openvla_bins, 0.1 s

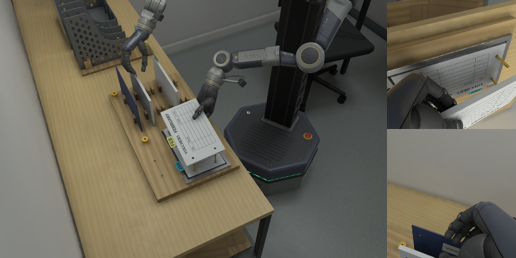R -198 -213 1328, 16 93 34, -91 28 -32, 20, tips 16 30 124, 21 65 125, 4 65 125, -13 66 121, -27 68 109. L 7 -36 1308, -57 60 -57, -3 -70 -71, 4, tips 16 -36 125, 21 -56 126, 4 -55 125, -12 -55 120, -27 -51 109. Base. Camera 1843, -3 -66 -75

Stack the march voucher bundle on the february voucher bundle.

128 133 134 128 128 128 52 127 123 129 129 130 128 128 128 128 128 128 128 128 128 128 128 128 128 128 128 128 0 128 128 128 128 128 128 128 128 128 128 128 128 128 128 128 128 128 128
